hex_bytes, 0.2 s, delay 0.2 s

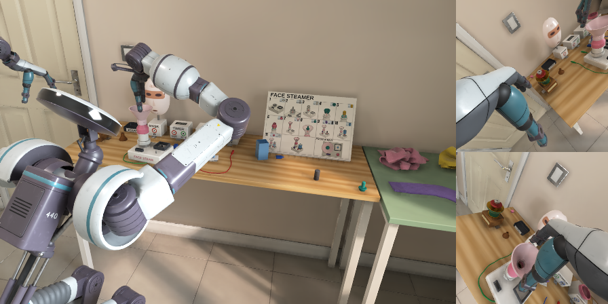R -377 470 1413, 1 100 0, -21 0 98, 103, tips 21 -4 154, 33 118 157, 9 121 155. L -815 447 1419, 0 100 0, -47 0 -88, 119, tips 21 14 152, 30 -130 154, 6 -130 154. Base. Camera 722, 1 44 90, 100 -3 0

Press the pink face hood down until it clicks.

8008008008008008000B7800800800800800800800800800800800800800800800000800800800800800800800800800800800800
